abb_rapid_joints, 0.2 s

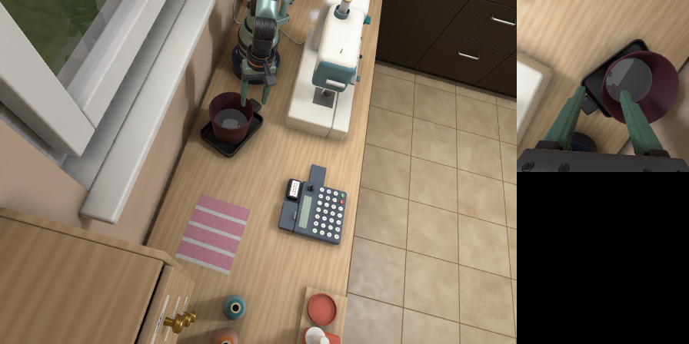R joints 35 -18 143 48 165, 226 -157 163, 10 -7 -99, -34 -94 3, 50. Camera 652 -491 908, -28 28 -92, 51 85 11
MoveAbsJ [34.6,-17.6,142.8,47.5,165.1], vmax, fine, tool0;
g_MoveTo 50.0;

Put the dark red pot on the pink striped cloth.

MoveAbsJ [34.7,-13.3,144.3,41.8,165.5], vmax, fine, tool0;
